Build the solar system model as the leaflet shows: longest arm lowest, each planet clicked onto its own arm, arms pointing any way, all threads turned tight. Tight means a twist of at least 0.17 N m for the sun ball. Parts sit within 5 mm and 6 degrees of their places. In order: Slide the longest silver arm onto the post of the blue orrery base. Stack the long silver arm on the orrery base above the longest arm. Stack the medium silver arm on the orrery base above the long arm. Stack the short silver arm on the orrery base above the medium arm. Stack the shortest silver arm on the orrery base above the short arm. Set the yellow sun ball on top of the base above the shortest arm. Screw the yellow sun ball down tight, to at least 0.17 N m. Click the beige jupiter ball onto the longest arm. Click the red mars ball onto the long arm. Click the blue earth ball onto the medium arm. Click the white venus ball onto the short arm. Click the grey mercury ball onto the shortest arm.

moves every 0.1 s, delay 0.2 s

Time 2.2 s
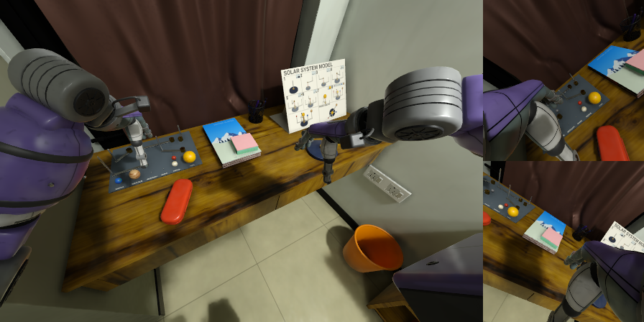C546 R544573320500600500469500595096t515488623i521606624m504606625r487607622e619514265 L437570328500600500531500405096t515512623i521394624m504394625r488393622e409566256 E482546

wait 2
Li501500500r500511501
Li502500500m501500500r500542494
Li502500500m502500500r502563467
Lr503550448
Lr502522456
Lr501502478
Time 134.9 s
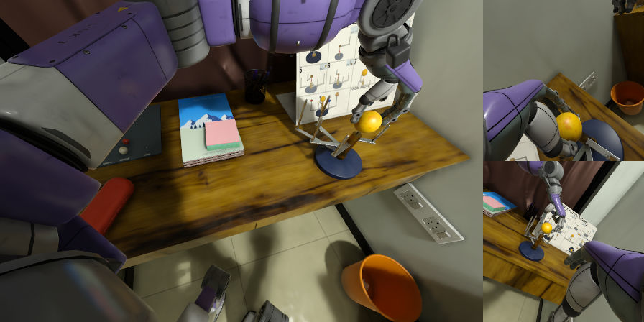C555 R608553249498597526491474596096t515488623i521606624m504606625r487607622e593525144 L572561322500600500401500488050t515486624i524421626m506421626r490459557e474518322 E530555

L501499500500448499500r500501506
L500499500500448499500r500501506
L500500500500447500500r500500504e540492481
L501500501500448501500
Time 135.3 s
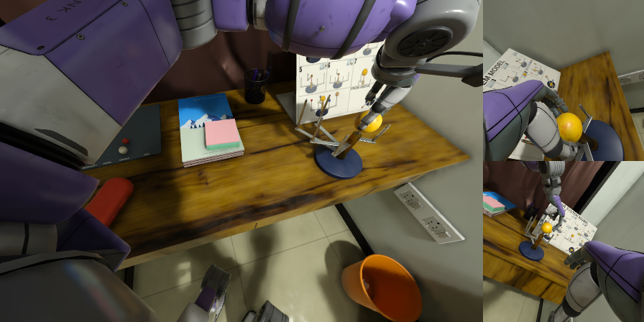C555 R608553249498597526491474596096t515488623i521606624m504606625r487607622e593525144 L573561322500600500434500425052t515487624i524419626m506420626r490460562e480510319 E530555

L501500500500447501500i500501500e544498473
L500500499500448500500r500500501
L500500499500448500500t500499500m500501500
L499501499500461501500t500495500i500505500m500506500
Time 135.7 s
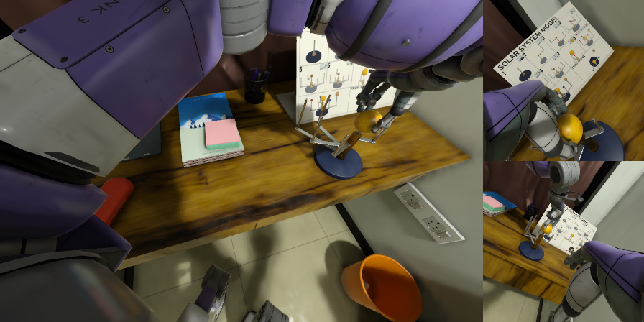C555 R608553249498597526491474596096t515488623i521606624m504606625r487607622e593525144 L573561322501600500503500400052t515487624i524420626m506420626r490460565e496508311 E530555

L500501499500481501500i500505500
Lt500495500i500506500m500506500
Lt501501500i500506500m500501500
Lt501497499i499502499m500502499
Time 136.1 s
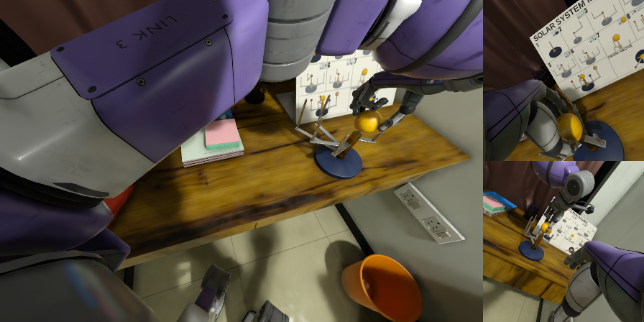C555 R608553249498597526491474596096t515488623i521606624m504606625r487607622e593525144 L573561322500600500546500411044t514484624i524424626m506424626r490460566e509511301 E530555

L500500499500501500500t501490499i499504499m500504499r500500498
L500500499t501484498i499506499m500507498r500500497
Lt501484498i499508499m500508498r500500497
Lt501484497i499510498m500509497r500500497
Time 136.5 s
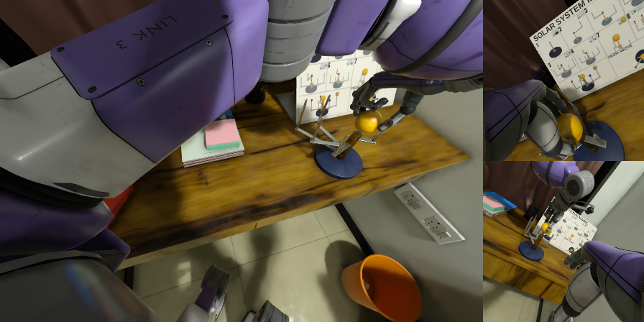C555 R608553249498597526491474596096t515488623i521606624m504606625r487607622e593525144 L572561322500600500545500411042t515483624i524425625m506425625r490460565e509511301 E530555

L500500500500513500500r500500497e491494508
L500500500500533500500t501484497m500509498r500500497
L500500500500547500500r500500497
L500500500499552500500e458494529
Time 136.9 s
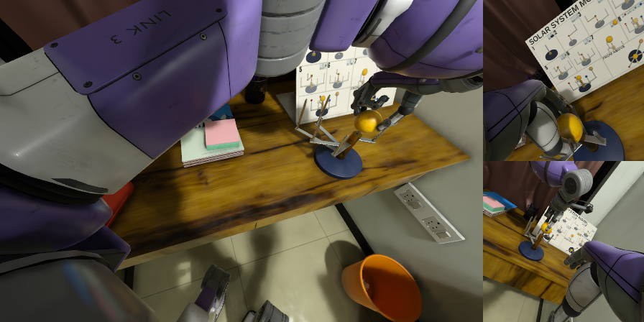C555 R608553249498597526491474596096t515488623i521606624m504606625r487607622e593525144 L572561322500600500534500406041t515482624i524426625m506426625r490460561e507511303 E530555

L500500500499551500500r500499497
L500500499500553500500e457500523
L500500499500552500500
L500500499499551500500r500499499
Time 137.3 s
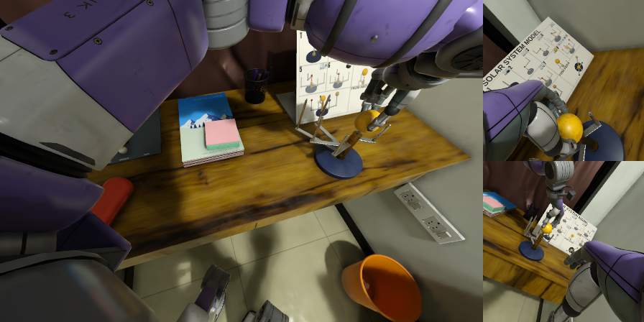C555 R608553249498597526491474596096t515488623i521606624m504606625r487607622e593525144 L573561322500600500462500408041t515482624i524426625m506426625r490459557e491508314 E530555

L500501499499550500500
L499501499499551500500e479516509
L499500499499550500500
L499500500499549500500
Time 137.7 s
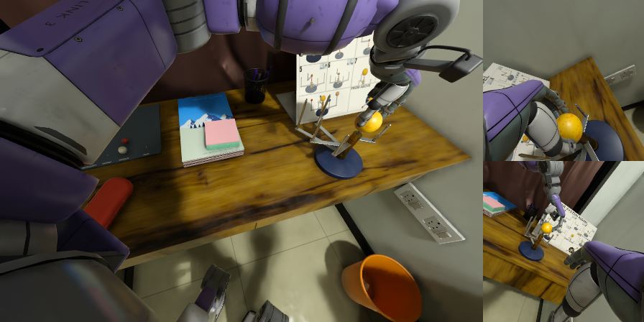C555 R608552249498597526491474596096t515488623i521606624m504606625r487607622e593525143 L573560322500600501410500457041t515482624i524426625m506426626r490458556e477512321 E530555

L500501500499548500500
L500501500499550500500
L499500499499544500500t500490498i499506499m500506498r500499500
L499500499500526500500t500498500i500501500m500501500r500499500
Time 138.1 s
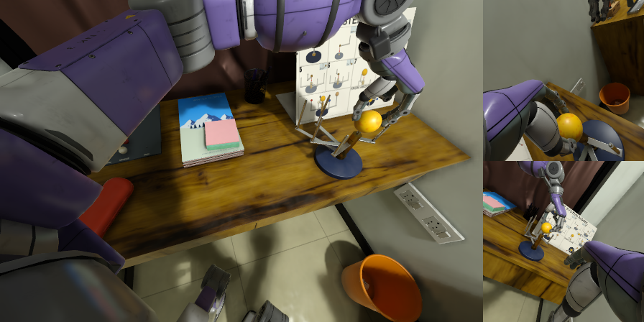C555 R608553249498597526491474596096t515488623i521606624m504606625r487607622e593525144 L573561322500600500403500525041t515482624i524425625m506426626r490458556e476520322 E530555

L500500499500500500500t500501500i500499500m500499500r500501500
L499500500500473501500t500501500i500498500m500498500r500501500e479490507
L499500501500456501500t501501500i500497500m500498500
L500500500500451500500t501502500i500497500m500498500
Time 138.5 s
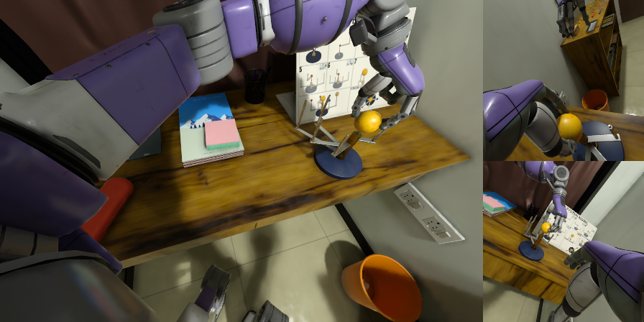C555 R608553249498597526491474596096t515488623i521606624m504606625r487607622e593525144 L573561322500600500412500547044t514484624i524424625m506424626r490458556e483524320 E530555

L501501500500452499500t500503500i500496500m500497500
L501500500501452499500e498476498
L500499499500450499500t500501500i500499500r500501504
L501499499500449500500r500501505e521480490
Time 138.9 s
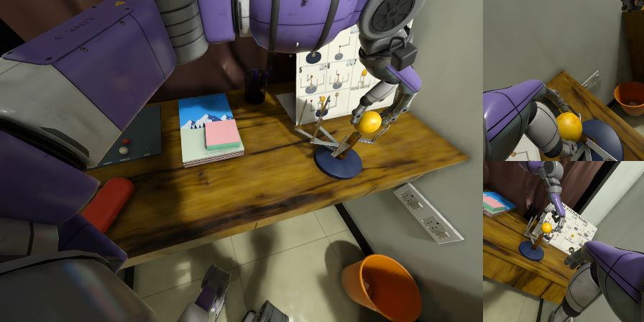C555 R608553249498597526491474596096t515488623i521606624m504606625r487607622e593525144 L573561322500600500402500481050t514486624i524420625m506421626r490458556e474517322 E530555

L501499500500448500500t501500500r500501505
L501500500500447500500r500501506e536485482
L500500501500447500500
L500500500500447500500
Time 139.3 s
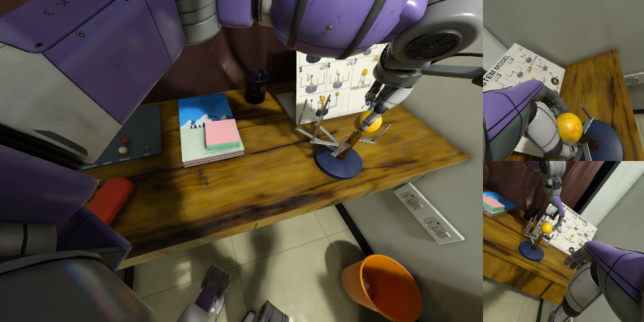C555 R608553249498597526491474596096t515488623i521606624m504606625r487607622e593525144 L573561322500600500439500420052t515487624i524420625m506419626r490460561e481508319 E530555

L500500500500447500500
L500500499500447501500r500500501e545516472
L500501499500450501500t500497500i500503500m500504499
L500502498500469501500t500495500i500505500m500506499
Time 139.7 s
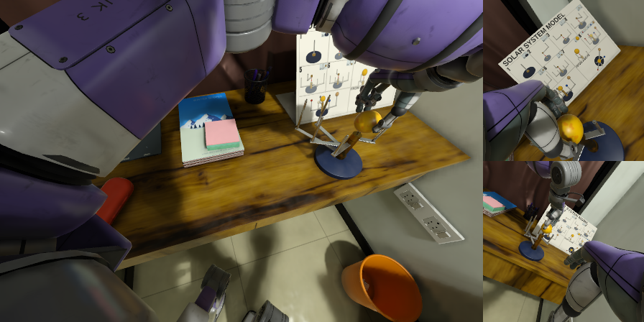C555 R608553249498597526491474596096t515488623i521606624m504606625r487607622e593525144 L573561323501600500510500401052t515487624i524420625m506419626r490460565e497507310 E530555

Lt500495500i500505500
Lt500496500i500505500m500505500
Lt499500500i499501500m501500500
Lt500494499i499503499m500502499r500499499
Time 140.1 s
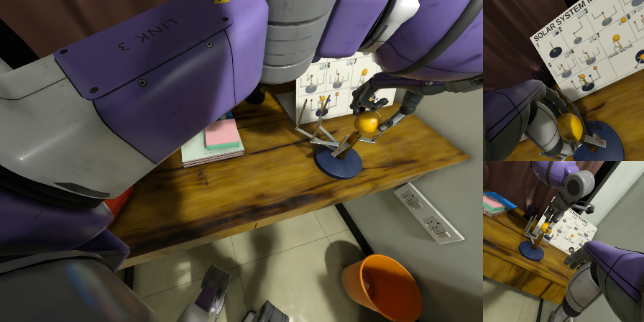C555 R608553249498597526491474596096t515488623i521606624m504606625r487607622e593525144 L573561322500600500546500411044t515483624i524424625m506424625r490460566e509512301 E530555

Lt501487498i499505499m500504499r500500497
Lt501484497i499508499m499507498
Lr500500497
L500500500500503500500t501484497i499509498m500508498r500500497
L500500501500520500500i499509499r500500497
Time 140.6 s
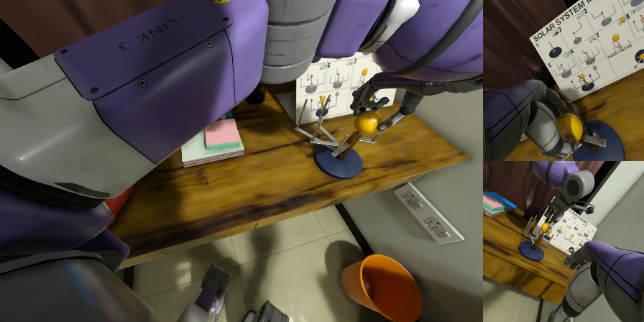C555 R608553249498597526491474596096t515488623i521606624m504606625r487607622e593525144 L573561322500600500545500411041t515481624i524425625m506425625r490460563e509512301 E530555

L500500501499540500500r500500497e468492526
L500500500499550500500r500499497
L500501500500552500500e457494528
L500501500500552500500
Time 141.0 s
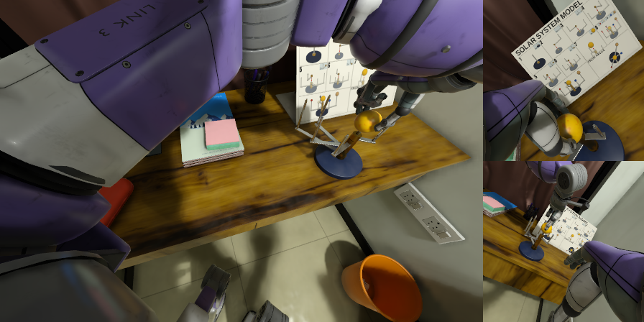C555 R608552249498597526491474596096t515488623i521606624m504606625r487607622e593524144 L573560322500600500510500401041t515482624i523425626m506426625r490460559e503510307 E530555

L500501500499551500500t500484497r500499498
L500501500499551500500e461509519
L500501499499552500500
L500501499499550500500r500499499
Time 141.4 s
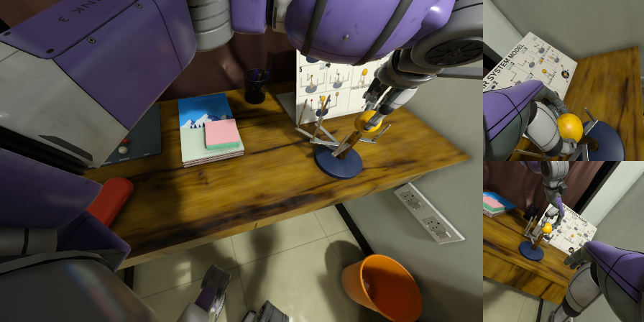C555 R608553249498597526491474596096t515488623i521606624m504606625r487607622e593525144 L573561322499600500440500420041t515482624i523425626m506426625r490458557e485510317 E530555

L499501500499550500500
L499501500499549500500
L500501500499549500500
L500501500499550500500e517517496
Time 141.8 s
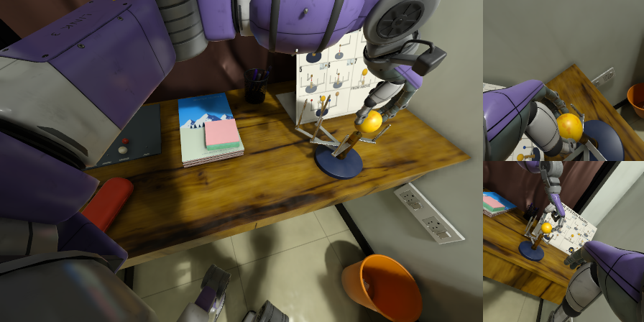C555 R608553249498597526491474596096t515488623i521606624m504606625r487607622e593525144 L572561322500600500402500479041t515481624i524425626m506425625r490457556e474516322 E530555

L500501500500551500500
L500501500500550500500
L500501500500547500500
L499500500501537500500t501492499i500504499m500504499
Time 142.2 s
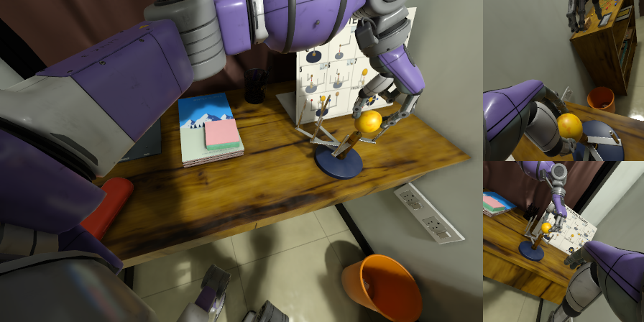C555 R608553249498597526491474596096t515488623i521606624m504606625r487607622e593525144 L572561322500600500412500548041t515481624i524425626m506425625r490457556e480523321 E530555

L499500499501518500500t501500500i500500501m500500501
L500500500501494501500t500501500i500499500m500499500
L500500500501471501500t500501500i500498500m500498500e466502517
L500501501501456500500t500501500i500497500m500497500
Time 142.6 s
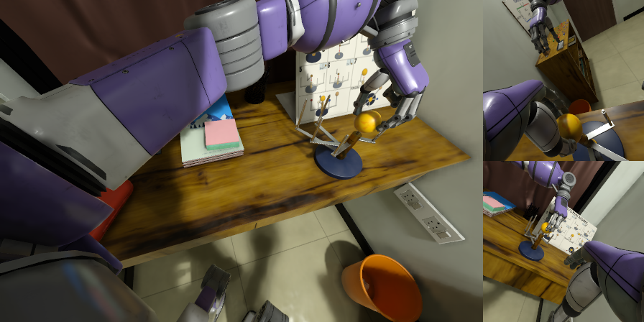C555 R608553249498597526491474596096t515488623i521606624m504606625r487607622e593525144 L572560322500600499438501578043t514483624i524424626m506425625r490457556e494523314 E530555

L499500500500450499500t501502500i500497500m500497500e455491519
L500500500500449499500
L500499499500450499500i500498500r500500501
L501499499500452499500i500499500r500501505
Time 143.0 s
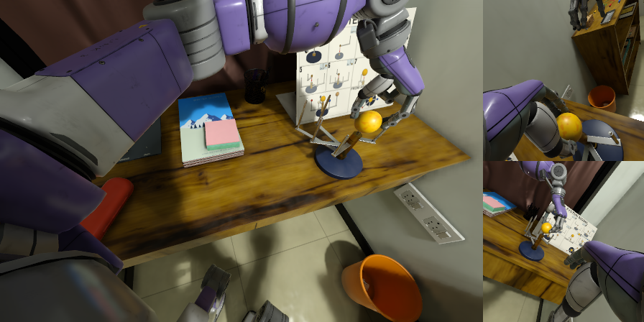C555 R608553249498597526491474596096t515488623i521606624m504606625r487607622e593524144 L572561322499600500404499528048t514485624i524421626m506421625r490457556e480523321 E530555

L500500500500451499500r500503506
L501500500500451499500r500502507e512478493
L501500500500449500500r500501505
L501499500500448500500r500500504
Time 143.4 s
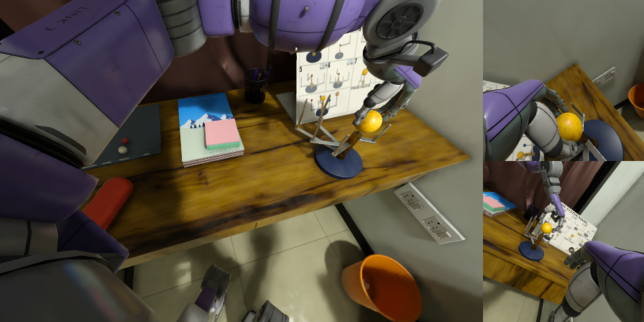C555 R608552249498597526491474596096t515488623i521606624m504606625r487607622e593525144 L572561322500600500408500460050t515486624i524420626m506421625r490460561e474514322 E530555

L500500500500447500500e538489482
L500500500500448500500
L500500500500448500500i500501499
L501500500500448500500
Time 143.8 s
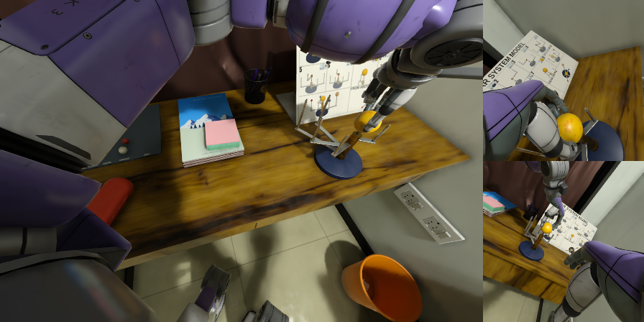C555 R608553249498597526491474596096t515488623i521606624m504606625r487607622e593524144 L572561322500600500458500409050t515486624i524420626m506421625r490460566e486508317 E530555

L500500500500447500500
L500501499500452501500t500497500i500503500m500503500
L499501498500472501500t500495500i500505500m500505500
Lm500505500
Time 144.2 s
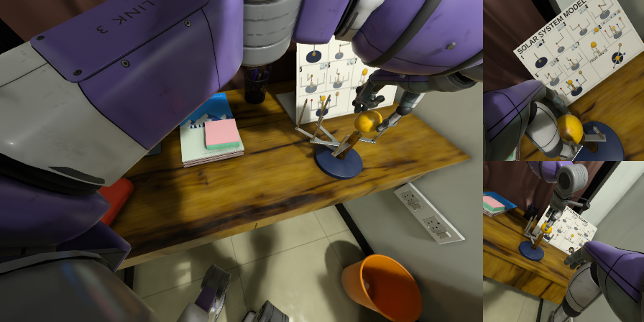C555 R608553249498597526491474596096t515488623i521606624m504606625r487607622e593525144 L573560323501600500530500405050t515486624i524421625m506421625r490460566e503509306 E530555

L499500500t500496500i500504500m501500500
L500500500499505500500i500501500m500502500
L500500500499523500500t501490499i499503500m500504499r500500498
L500500500500541500500t501484497i499507499m499508498r500500497
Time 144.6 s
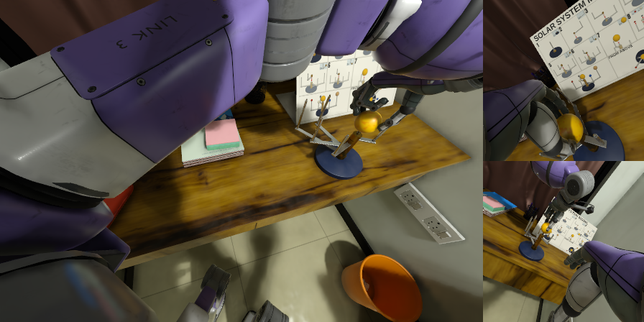C555 R608552249498597526491474596096t515488623i521606624m504606625r487607622e593525144 L573560322500600500545500411043t515483624i524425625m507424625r490460566e509511301 E530555

L500501500500550500500r500500497
L500501500500551500500t500484497i499509499m500509498r500500497
L500501500500551500500r500500497e457501525
L500501500499553500500t499484497r500500497
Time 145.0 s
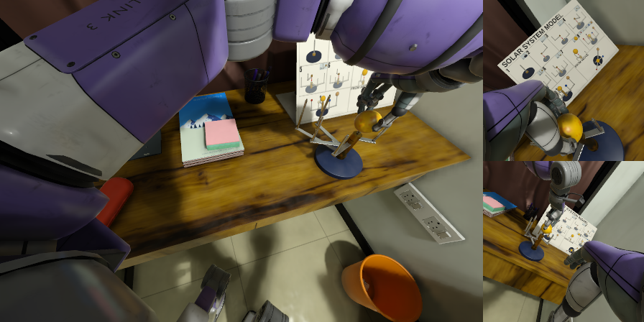C555 R608552249498597526491474596096t515488623i521606624m504606625r487607622e593525144 L573561322500600500490500400041t516481624i524425625m506425625r490460563e498510310 E530555

L500501500499552500500r500500497
L500501500499552500500e465512515
L499501500499550500500r500499498
L499501500499550500500
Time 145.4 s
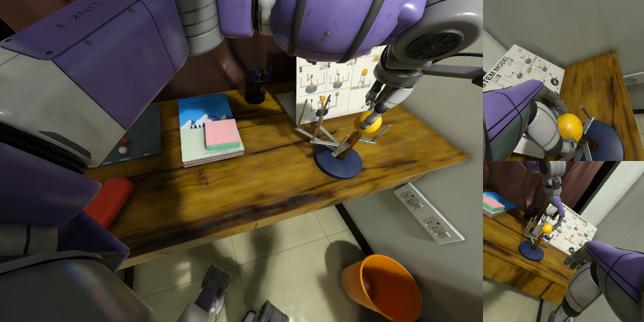C555 R608553249498597526491474596096t515488623i521606624m504606625r487607622e593525144 L573561322500600500425500433041t515481624i523426626m506425625r490460559e481512319 E530555

L499501500499549500500
L500501500499550500500r500499499
L500501500499550500500e518517495
L500501500499552500500
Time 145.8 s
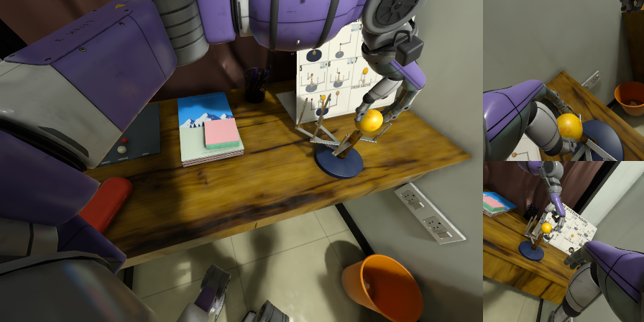C555 R608552249498597526491474596096t515488623i521606624m504606625r487607622e593525143 L572560322500600500400500497040t515481624i523426626m506425625r490459557e474518322 E530555

L500501500500550500500r500499499
L500501500500547500500t500485497i500508498m500508498
L500501500500534500500t500493499i500504499m500504499
Lt500501500i499500500m500500501r500501501
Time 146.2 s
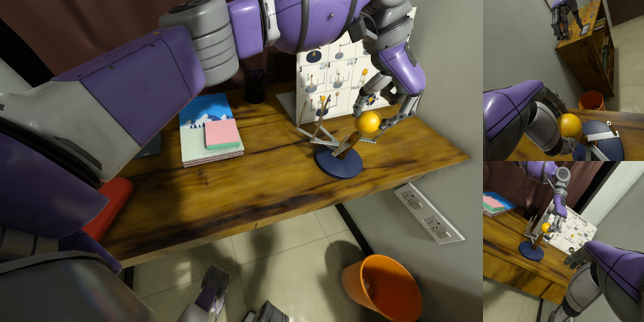C555 R608552249498597526491474596096t515488623i521606624m504606625r487607622e593525144 L572560322500600500423500563040t515481624i523426626m506425625r490457556e485524319 E530555

L500500500501491500500i499498500m500499500
L500500501501469500500t500501500i500497500m500498500e462502519
L499501501500455500500t500501500i500497500m500497499
L499500500500449500500t501503500i500497500m500497500
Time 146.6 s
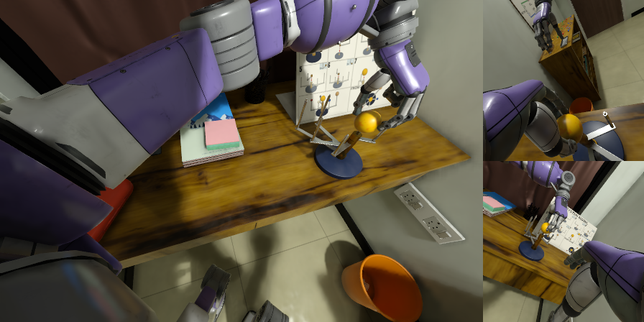C555 R608553249498597526491474596096t515488623i521606624m504606625r487607622e593525144 L572560322500600500430500571044t515484624i523425625m506424626r490458557e493524315 E530555

L500500500500449499500i500497500m500497500e467482511
L501499500500450499500t500502500i500498500
L500499499499450499500r500501503
L501500499499450499500t500499500m500501500r500501505
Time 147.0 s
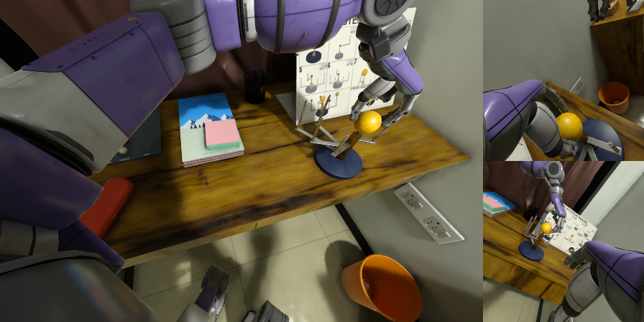C555 R608553249498597526491474596096t515488623i521606624m504606625r487607622e593525144 L572561322499600501400499509050t515486624i523421625m506420626r490458557e476521322 E530555

L501500500500451499500t500499500m500501500r500501506
L501500500500450500500i500501500r500501505
L501499500500448500500r500500504e533485485
L501499500500447500500
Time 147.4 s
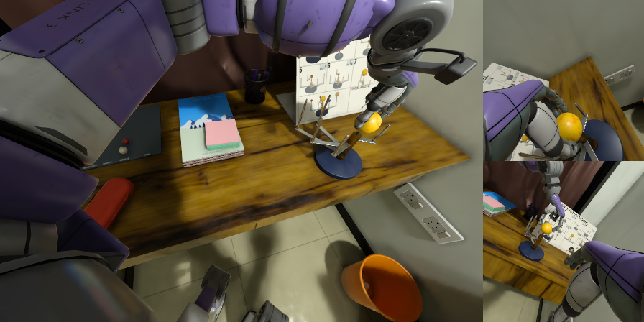C555 R608553249498597526491474596096t515488623i521606624m504606625r487607622e593525144 L572561322500600500419500442050t515486624i523420625m506421626r490460563e476513321 E530555

L500499501500448500500
L500500500500448500500e542496475
L500501500500447501500
L500500499500447501500
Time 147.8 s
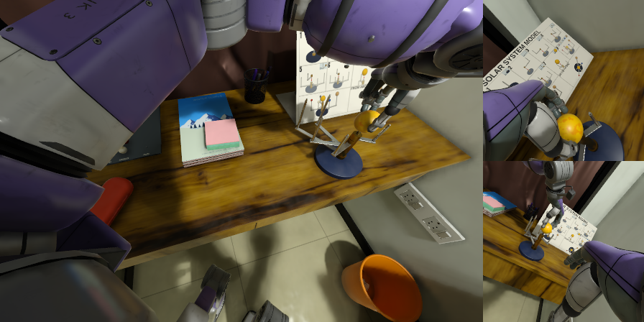C555 R608552249498597526491474596096t515488623i521606624m504606625r487607622e593525144 L572560322501600500479500402050t515486624i523421625m506421626r490459566e490508314 E530555

L500501498500456501500t500495500i500504500m500505500
L500500499500476501500i500505500
Lt500495500i500505500m500505500
L499500500500500500500t500500499i500501500m500501500
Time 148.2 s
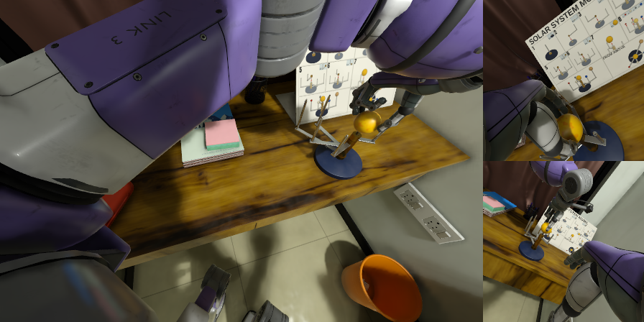C555 R608553249498597526491474596096t515488623i521606624m504606625r487607622e593525144 L573561322500600500544500410045t515484625i523423626m506423626r490459566e507511303 E530555

Lt501494499i500502499m500503499
Lt501487498i500505499m500505498r500500497
Lt501483498i499507499m500507498
Li499507499m500507498r500500497
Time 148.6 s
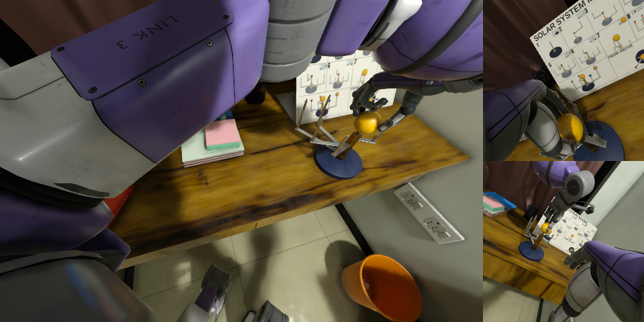C555 R608553249498597526491474596096t515488623i521606624m504606625r487607622e593525144 L573561322500600500546500411043t515483624i524425625m506425625r490459566e509511301 E530555

Lt501484497i499508499m500508498r500500497
Rt500504501i500496501m500496500r500496500 L500501501500508500500
Rt500510501i500490501m500490500r500490500 L500501501500527500500r500500497e478492518
Rt500511501i500488501m500488500r500488500 L500500500500543500500r500499497
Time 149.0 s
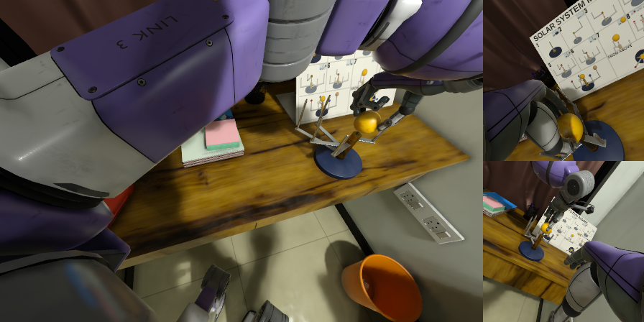C555 R608553249498597526491474596096t515488623i521605624m504606625r487607622e593525144 L573561322500600500545500411041t515481624i524425625m506426625r490459561e509511301 E530555

Rt500513500i500488500m500488500r500488500 L500500500500551500500
Rt500512500i500489500m500488500r500488500 L500501500499553500500r500499498e456497528
Rt500512500i500489500m500488500r500488500 L500501500499552500500
Rt500513500i500489500m500488500r500488500 L500501500500551500500r500499498
